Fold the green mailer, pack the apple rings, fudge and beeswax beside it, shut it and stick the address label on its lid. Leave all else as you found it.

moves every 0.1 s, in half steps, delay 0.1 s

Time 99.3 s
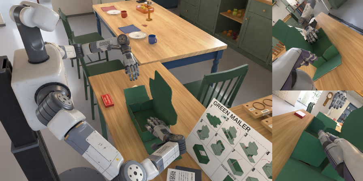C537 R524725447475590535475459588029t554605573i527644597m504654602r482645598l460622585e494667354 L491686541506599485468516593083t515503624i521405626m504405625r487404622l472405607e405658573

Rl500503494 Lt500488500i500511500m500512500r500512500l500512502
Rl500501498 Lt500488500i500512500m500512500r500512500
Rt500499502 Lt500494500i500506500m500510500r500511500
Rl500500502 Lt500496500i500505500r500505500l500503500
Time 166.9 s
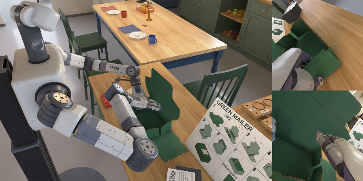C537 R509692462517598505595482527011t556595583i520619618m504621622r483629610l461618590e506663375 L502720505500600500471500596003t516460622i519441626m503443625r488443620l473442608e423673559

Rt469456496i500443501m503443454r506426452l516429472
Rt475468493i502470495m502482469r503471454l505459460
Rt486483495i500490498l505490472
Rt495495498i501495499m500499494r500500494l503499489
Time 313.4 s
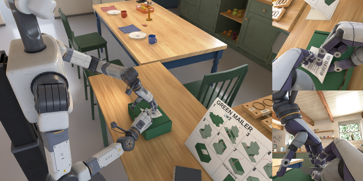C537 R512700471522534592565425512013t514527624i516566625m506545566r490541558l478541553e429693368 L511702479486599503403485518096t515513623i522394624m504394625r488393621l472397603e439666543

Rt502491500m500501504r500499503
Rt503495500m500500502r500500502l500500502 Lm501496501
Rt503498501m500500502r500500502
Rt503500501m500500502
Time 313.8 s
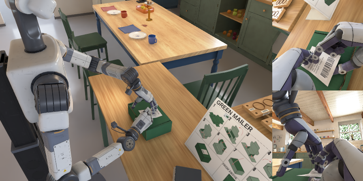C537 R513700471522534592565425512024t513518623i515569625m507544571r490540563l478540556e429693369 L511702479486599503403486518096t515513623i522394624m504394626r488393621l472397603e439666543

Rt504501501m500500502r500500502l500500502 Lm501495500
Rt504502501r500500502
Rt503503500l501500501
Rt503503500m500499501
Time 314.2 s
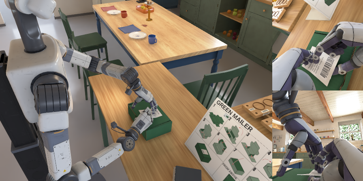C537 R512700471522534592565425512021t515521624i515569625m507544573r490540566l478540559e429693368 L511702479486599503403486518096t515513623i522394624m504394626r488393621l472397603e439666543

R496500500l501499501
R489500494t502502500
R481500491t502501501 Lm501495499
R479500487t500501500
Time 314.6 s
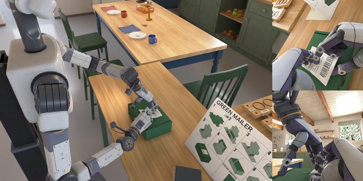C537 R511699471522534592565425512017t517524624i515569625m507543574r490540566l479539560e427693367 L511702479486599503403486518096t515513623i522394624m504394626r488393621l472397603e439666543

R485500491t498500500
hold
hold
hold
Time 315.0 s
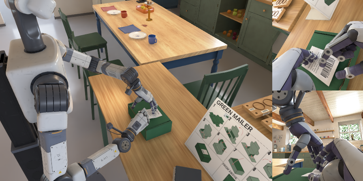C537 R508699469522534592565425512017t515524624i515569625m507543574r490540566l479539560e425692366 L511702479486599503403485518096t515513623i522394624m504393625r488393621l472397603e439666543

hold
hold
hold
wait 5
R487482484t500490500i500510500
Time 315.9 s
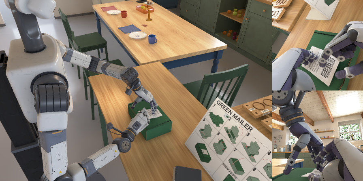C537 R508699469522534592565425512017t515524624i515569625m507543574r490540566l479539560e425692366 L511702479486599503403485518096t515513623i522394624m504393625r488393621l472397603e439666543

R475462467497500503500t500478500i500522500
R485460456488496518500t501471500i500529500
R508470457478494536500t500474499i500524499
R527484462472492545500t500483498i500515498 Lm500496501
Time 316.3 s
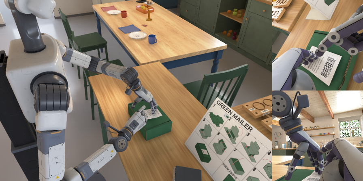C537 R505692462515543589573434519061t516495625i515599625m507543574r490540566l479539560e431685349 L511702479486599503403485518096t515513623i522394624m504393625r488393621l472397603e439666543

R535494465468492551500 Lm500497501
R540500467466492552500i500503499
R540502467465492550500e660364447 L498514501
R544508470469494544500e622382475
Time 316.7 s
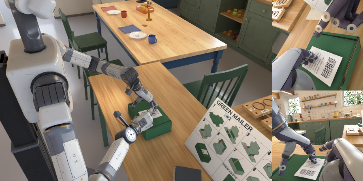C537 R511692454491563577589470535072t515488623i515605624m507543574r490540566l479539560e466661331 L511702479486599503403486518096t515513623i522394624m504394626r488393621l472397603e439666543

R548510475472494541500e596404495
R556514482476494535500e581426511 Lm501496500
R568522496484496524500
R574534509493498514500
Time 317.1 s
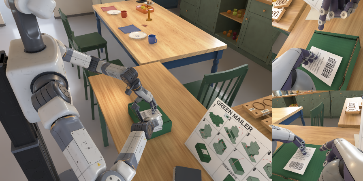C537 R521696450473571565591497541072t515488623i515606624m507543574r490540566l479539560e483646333 L511702479486599503403486518096t515513623i522394624m504393626r488393621l472397603e439666543

R564546516
R545548513
R523544507 L498510501
R511534504 L495508498
